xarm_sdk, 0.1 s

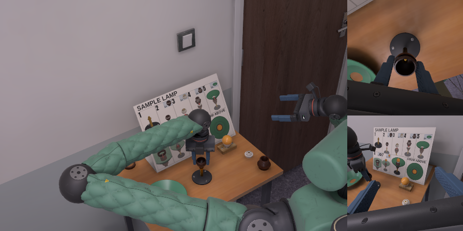R 568 15 274, 54 79 -29, 84 -54 9, 110. L 514 335 95, -1 -1 -100, -22 -97 1, 41. Camera -622 494 1220, 79 -5 -61, -11 -99 -7
right.set_servo_cartesian([567.7, 14.7, 273.9, 161.9, -72.5, 74.8])
right.set_gripper_position(850)
left.set_servo_cartesian([513.9, 334.7, 94.9, 179.6, 0.4, -12.9])
left.set_gripper_position(316)

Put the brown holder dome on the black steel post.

right.set_servo_cartesian([567.6, 15.1, 274.1, 161.7, -72.6, 74.9])
left.set_servo_cartesian([514.2, 335.0, 95.3, 179.5, 0.4, -39.9])
left.set_gripper_position(241)
